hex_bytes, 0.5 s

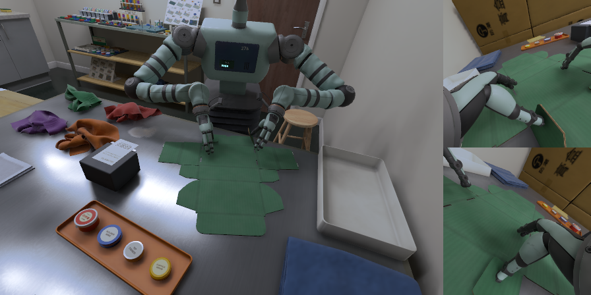R -6 489 680, 30 95 -8, -3 -8 -100, 81, tips 11 -10 103, 18 89 104, 3 90 105. L 161 459 679, -47 88 -8, 5 11 99, 81, tips 24 7 104, 18 -89 104, 3 -90 106. Base. Camera 509, 4 59 80, 100 -7 0

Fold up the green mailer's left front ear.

7FF8028017FB80980B1A68127FB8048008008008008008008758309E37F060B80A0007A082F7FA8008008008008008007FF7FC7FF
